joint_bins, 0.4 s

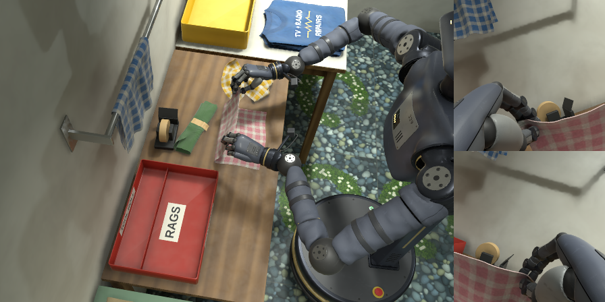R joints 24 63 -52 104 119 18 -39, 589 -260 912, 62 42 -67, 73 0 68, 0, tips 15 41 122, 23 55 125, 6 55 124, -10 43 56, -22 42 51. L joints 48 25 -83 99 -35 -54 110, 594 -40 912, 62 -42 -66, -73 0 -69, 0, tips 16 -43 123, 24 -55 125, 6 -55 124, -10 -43 56, -22 -42 51. Torso joints 707. Base. Camera 554 766 2099, 3 -54 -84, -99 -11 3

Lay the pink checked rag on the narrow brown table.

99 129 137 135 88 144 156 0 128 128 128 128 128 128 128 128 128 128 128 128 128 128 128 118 131 119 134 110 120 135 1 128 128 128 128 128 128 128 128 128 128 128 128 128 128 128 127 128 128 128
